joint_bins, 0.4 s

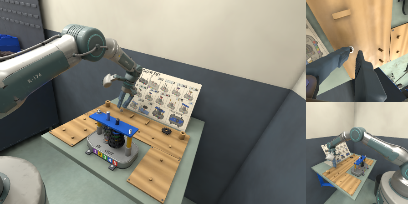R joints 20 61 58 10 75 -59, 669 -183 41, -18 24 -95, -55 78 30, 21. Torso joints 198. Base. Camera -104 -390 503, 89 0 -45, 8 -98 16

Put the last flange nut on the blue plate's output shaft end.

129 134 128 128 122 126 59 128 128 128 128
